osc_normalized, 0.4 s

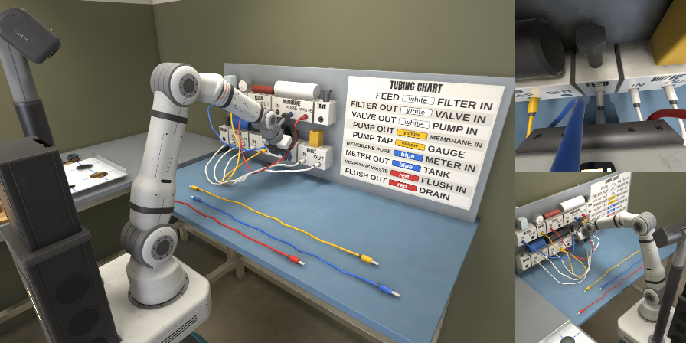R 676 9 93, 61 0 -79, -1 -100 0, 13. Camera -255 -664 531, 68 61 -40, 66 -75 -2

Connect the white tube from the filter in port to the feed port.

[-0.003, 0.000, 0.002, 0.010, -0.001, -0.002, 0.48]
